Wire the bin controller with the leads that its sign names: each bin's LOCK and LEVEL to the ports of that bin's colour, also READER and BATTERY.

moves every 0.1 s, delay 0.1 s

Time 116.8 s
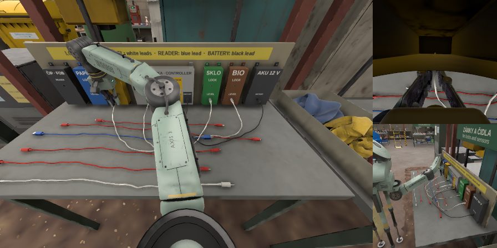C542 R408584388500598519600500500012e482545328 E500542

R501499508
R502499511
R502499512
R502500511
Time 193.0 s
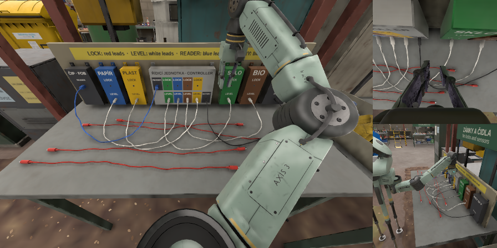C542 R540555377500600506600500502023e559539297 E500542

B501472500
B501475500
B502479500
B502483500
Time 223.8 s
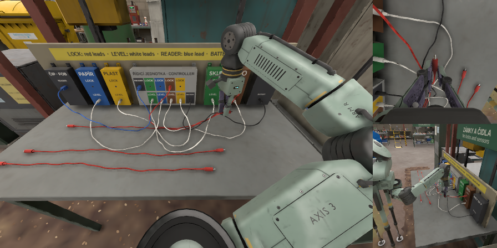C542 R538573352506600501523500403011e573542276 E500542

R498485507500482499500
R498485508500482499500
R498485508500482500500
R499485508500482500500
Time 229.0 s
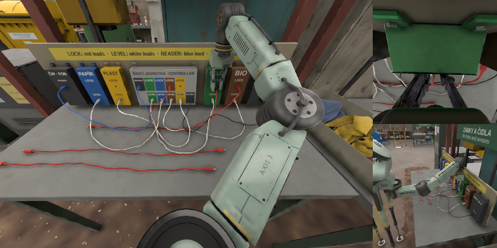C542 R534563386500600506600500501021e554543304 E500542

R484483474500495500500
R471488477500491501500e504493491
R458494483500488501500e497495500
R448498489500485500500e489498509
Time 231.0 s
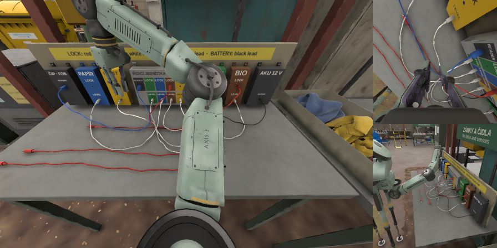C542 R431556364494600503549500587021e506536324 E500542

R446501492500485501500e451500498
R445500492501484501500e448498493
R445500492501484501500e446499489
R448502493501485500500e445501485
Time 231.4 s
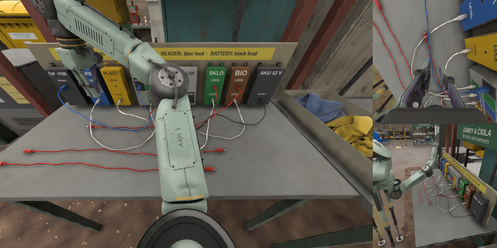C542 R407556361493600501527501596021e483536324 E500542

R455508494501487500500e453504486
R465514495501489501500
R480521498500494501500
R490524500500497501500
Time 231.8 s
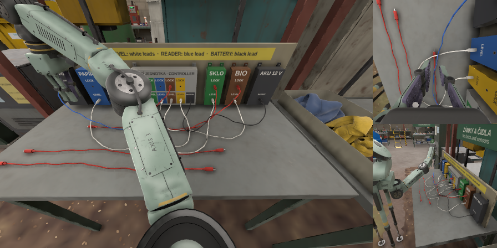C542 R387559358493600500507500600021e462539318 E500542

R497517501
R500509501
hold
hold
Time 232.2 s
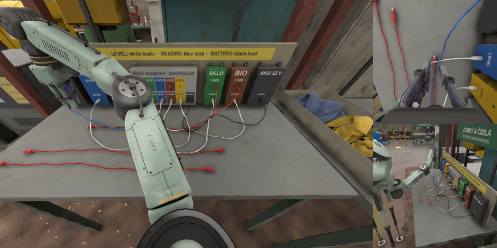C542 R385567358493600500504500600021e463543321 E500542

hold
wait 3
R501500500
hold
hold
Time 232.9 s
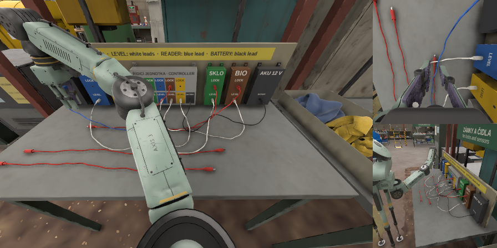C542 R385567358492600500504500600021e463543321 E500542

hold
R494507499500501499500
R489515497500502498500
R483524496500502497500
R481530496500502497500e484512496
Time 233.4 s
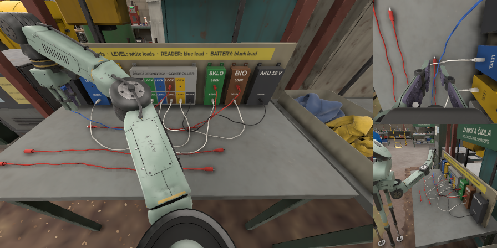C542 R383570358494600500506500600021e461544321 E500542

R486535497500502498500e494512501
R494534499e505515508
R499532500
R500528500
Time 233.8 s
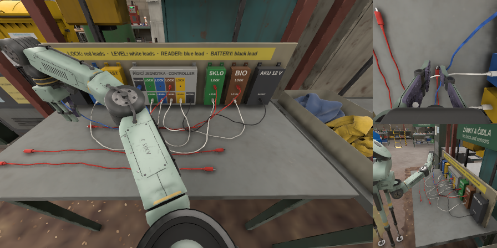C542 R377584356497600500508500600021e457550322 E500542

R501524500
R501520501
R504513504
R506506505
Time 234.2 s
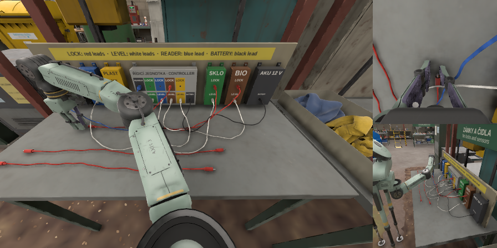C542 R377595357497600500508500600021e461556325 E500542

R508501504
R509500502
R510500500
R511500499e513496504
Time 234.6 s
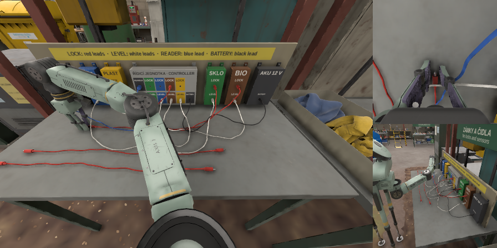C542 R380597358497600500508500600021e464557327 E500542

R511500499
R511500500
R510500499500500500500
R510500499
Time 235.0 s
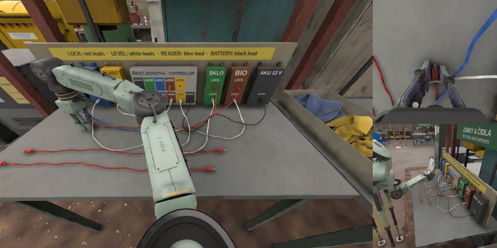C542 R385597358497600500508500600021e470556329 E500542

R510500499
R509500500500500501500
R507500500500500502500
R504500500500500503500
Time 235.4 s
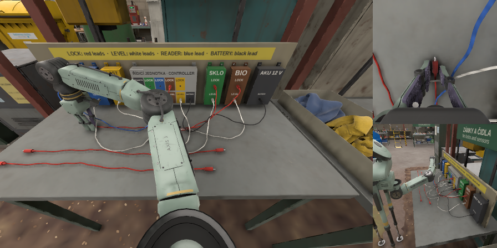C542 R389597357496600501508499600021e476556330 E500542

hold
hold
R500501500
R500501500500500500479
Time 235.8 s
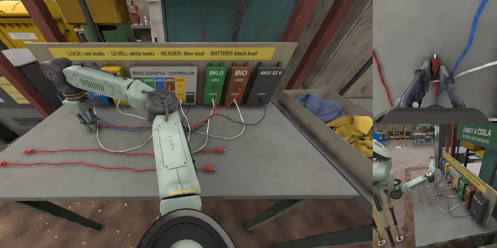C542 R390597357493600501509500600021e478557331 E500542

hold
hold
hold
hold
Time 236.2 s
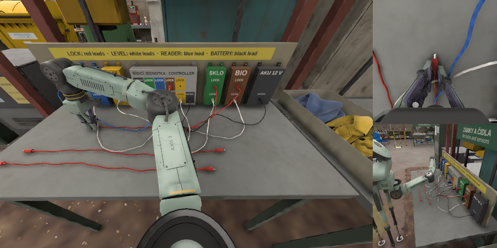C542 R390597357493600501509500600012e478557331 E500542

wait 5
R500501500
hold
hold
R501496500
R502490500500501500500
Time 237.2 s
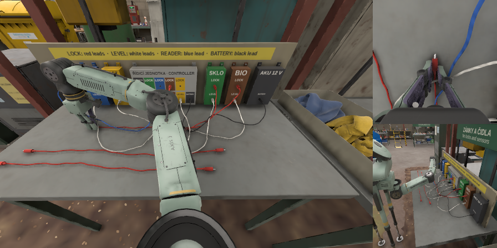C542 R390597357493600501509500600011e478557331 E500542

R504478500500504500500
R507467500500507500500e501481495
R509462501500512500500e502477493
R510461502500516500500e501479493
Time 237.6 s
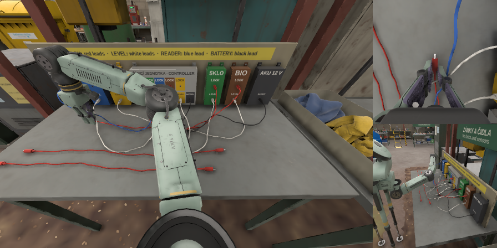C542 R393586357493600502517500599011e479552330 E500542

R510462502500517500500e499479492
R510462503500518499500e499479490
R510463503500518499500e496480490
R510465504500518500500e497481490
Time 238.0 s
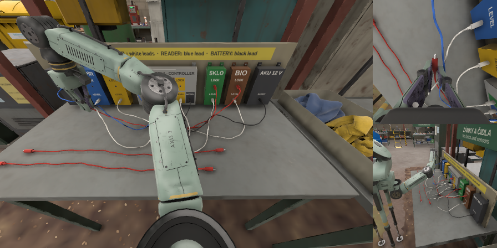C542 R397569358494600503542500591011e479543326 E500542

R514471506500518500500
R519478507500517500500
R526487510500518500500
R531495512500518500500
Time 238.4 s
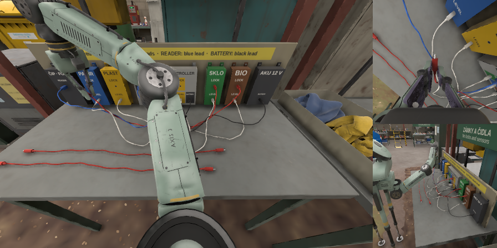C542 R404557361495600505565500576011e480536323 E500542

R535499513500518500500e530496502
R536500513500517499500e530495500
R535500512500517499500
R536500513500518500500
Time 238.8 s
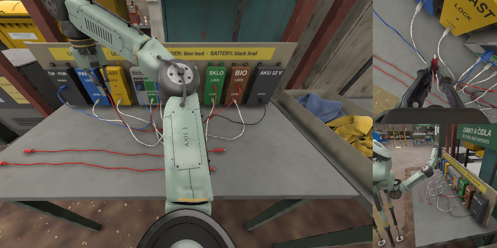C542 R420556366497600506583499556011e492534324 E500542

R535500513499518500500
R536500513499518500500
R536500513500518500500e524496496
R535500513500517500500e523495495
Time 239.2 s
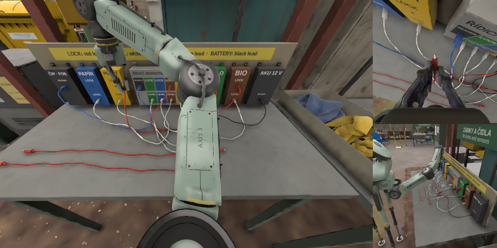C542 R436557372498600506595500531011e504534323 E500542

R534500513500517500500
R532502513500516499500
R526508514500513499500
R518514514500509500500
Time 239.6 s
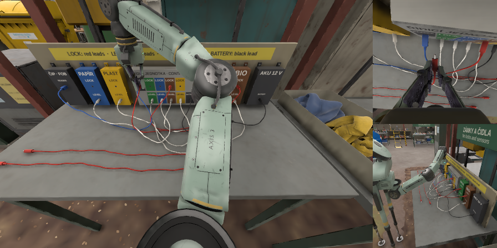C542 R450557377500600507600500506011e513534321 E500542

R509517513500505500500
R503516512
R500511510
R500505508
